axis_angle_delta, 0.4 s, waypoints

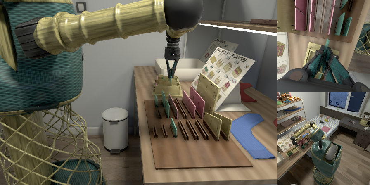R 670 -3 148, 0 -2 -100, -96 26 0, 3. Base. Camera 299 -1028 460, 17 91 -37, 98 -18 1

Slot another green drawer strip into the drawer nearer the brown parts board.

position: 2.8 7.1 -1.1; rotation: 0.20 -0.31 -0.93 1.5; gripper: 0.0
base: 0.0 0.0 0.0
